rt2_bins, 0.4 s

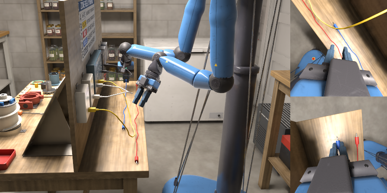R 456 -387 42, 2 -35 -94, -100 -4 0, 11. L 381 108 86, 45 35 -82, 72 -69 9, 29. Base. Camera 385 1402 601, -2 -94 -35, -100 2 1

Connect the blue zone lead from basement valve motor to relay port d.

0 123 98 150 127 127 151 254 108 136 113 116 140 179 176 128 128 128
